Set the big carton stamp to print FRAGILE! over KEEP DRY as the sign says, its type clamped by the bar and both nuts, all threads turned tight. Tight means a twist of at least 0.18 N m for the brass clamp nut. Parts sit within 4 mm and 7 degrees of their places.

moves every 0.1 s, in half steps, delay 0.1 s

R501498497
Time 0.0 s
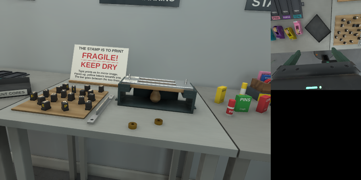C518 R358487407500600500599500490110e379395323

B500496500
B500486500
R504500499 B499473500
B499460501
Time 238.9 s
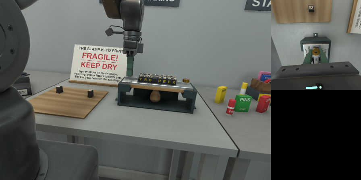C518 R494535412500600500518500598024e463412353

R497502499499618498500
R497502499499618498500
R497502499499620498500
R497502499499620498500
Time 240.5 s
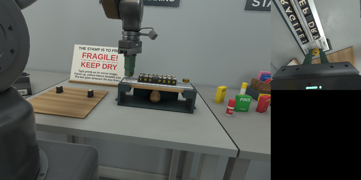C518 R493535412500600501449501414024e463412353

R500502500500616500500
R499502498500600500500
R499504498500578500510
R499504498500544500506
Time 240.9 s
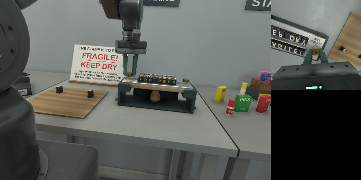C518 R493535413501600500402501479024e463412353

hold
hold
hold
hold
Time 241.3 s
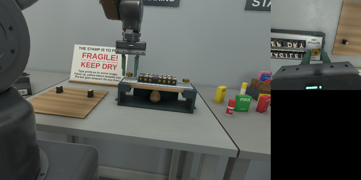C518 R493536413500600500400500498034e463412353

hold
hold
hold
hold
R499498498500472500500
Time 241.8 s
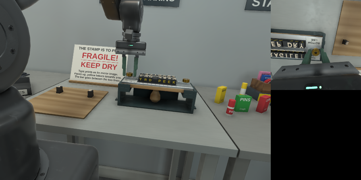C518 R493535413500600500400500498030e463412353

R499498498500440500500
R499498498501412502500
R497498499501394502500
R499498498500384500500
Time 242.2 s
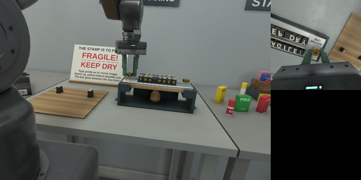C518 R493535412500600500408500460030e463412353

R499498498500382500500
R499498498500382500500
R499498498500384500500
R499498498500384500500
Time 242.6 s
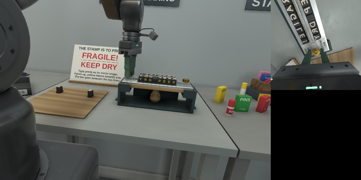C518 R493535412500600500461500408030e463412353

R499500498500382500500
R499500498500382500500
R499498498500384500500
R499498498500384500500
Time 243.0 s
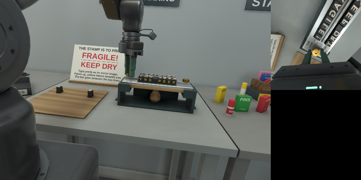C518 R493535412500600500555500417030e463412353

R499498498500382500500
R499498498500382500500
R497498499500382500500
R499498498500384500500
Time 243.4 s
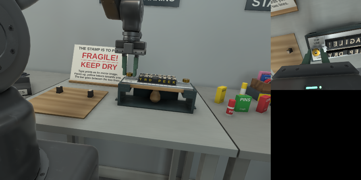C518 R493535412500600500599500488030e463412353

R499500498500384500500
R499500498500382500500
R499498498500382500500
R499498498500384500500
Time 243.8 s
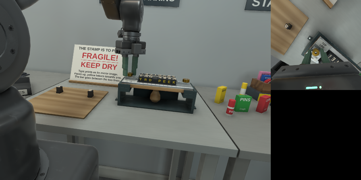C518 R493535412500600500573500569030e463412353

R499498498500384500500
R499498498500382500500
R499498498500382500500
R499498498500384500500
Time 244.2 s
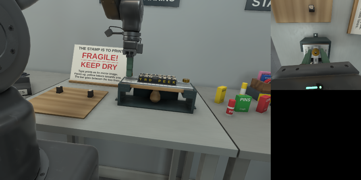C518 R493535412500600500505500600030e463412353

R499498496500386500500
R499498496500402500500
R499498498501424502484
R500500500501458502500
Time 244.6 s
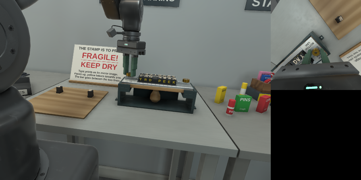C518 R493535412501600500423501564030e463412353

R499500498500486500500
hold
hold
hold
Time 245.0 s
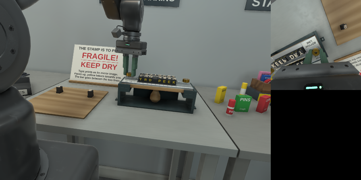C518 R493535412500600500413500549025e463412353

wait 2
R499498498500528500500
R499498498500562500500
R499498498499590498500
R497498499499606498500
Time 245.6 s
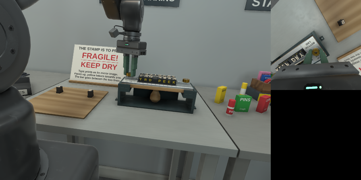C518 R493535412500600500425500567024e463412353

R497498499499614498500
R497498499499616498500
R499498498499618498500
R499498498499618498500
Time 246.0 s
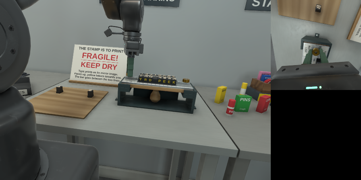C518 R493535412500600500498500600024e463412353

R497498499500618500500
R497498499498616501500
R497498499498616501500
R497498499498618501500
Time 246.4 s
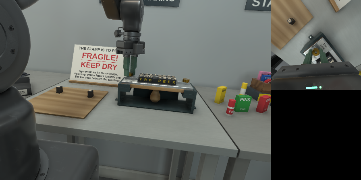C518 R493535412500600500575500566024e463412353

R497498499498618501500
R497498499498618501500
R497498499498616501500
R497498499500616500500
